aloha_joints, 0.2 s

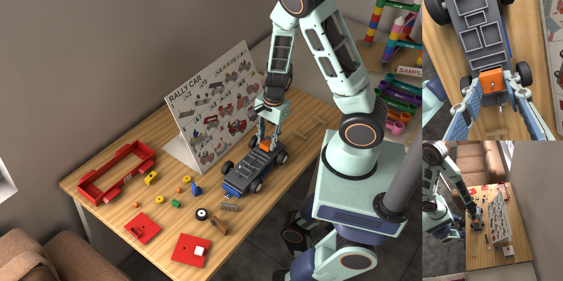R joints 6 30 -30 143 51 18 -149, 271 -161 94, -1 0 -100, 92 -40 -1, 37. Torso joints 407. Base. Camera 192 845 1138, 18 -66 -73, -96 -28 1
[0.098, 0.516, -0.521, 2.489, 0.898, 0.315, -2.592, 0.27, 0.407, 0.000, 0.000, 0.000]

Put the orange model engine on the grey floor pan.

[0.117, 0.533, -0.496, 2.484, 0.916, 0.301, -2.605, 0.23, 0.407, 0.000, 0.000, 0.000]
